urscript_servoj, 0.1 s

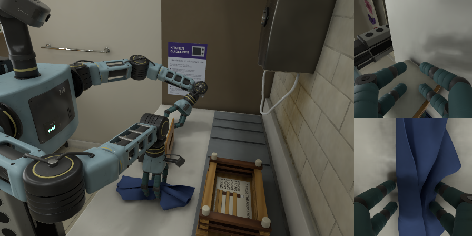R joints 87 26 -93 99 -94 87 -10, 445 -47 26, 0 0 -100, -10 -99 0, 49, tips 19 -33 131, 19 32 131, -19 33 131, -19 -32 131. L joints 94 52 -115 60 -41 109 18, 425 326 57, -59 -50 -63, 73 0 -68, 18, tips 19 17 131, 19 -17 131, -19 -18 132, -19 17 131. Torso joints 695. Base. Camera 576 -615 563, -11 89 -45, 99 13 2
servoj([1.5177, 0.4532, -1.6164, 1.7356, -1.6350, 1.5120, -0.1818]) # right
rq_move(143) # right
set_thumb([0.019, -0.033, 0.131]) # right
set_index([0.019, 0.032, 0.131]) # right
set_middle([-0.019, 0.033, 0.131]) # right
set_ring([-0.019, -0.032, 0.131]) # right
servoj([1.6388, 0.9047, -2.0090, 1.0450, -0.7094, 1.8994, 0.3113]) # left
rq_move(214) # left
set_thumb([0.019, 0.017, 0.131]) # left
set_index([0.019, -0.017, 0.131]) # left
set_middle([-0.019, -0.018, 0.132]) # left
set_ring([-0.019, 0.017, 0.131]) # left
set_torso([0.695])
set_base([0.000, 0.000, 0.0000])

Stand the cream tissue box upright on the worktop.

servoj([1.5320, 0.4528, -1.6039, 1.7375, -1.6193, 1.5283, -0.1810]) # right
rq_move(144) # right
set_thumb([0.019, -0.032, 0.131]) # right
set_index([0.019, 0.033, 0.131]) # right
set_middle([-0.019, 0.032, 0.131]) # right
set_ring([-0.019, -0.033, 0.131]) # right
set_middle([-0.019, -0.017, 0.132]) # left
set_base([0.000, 0.000, 0.0002])
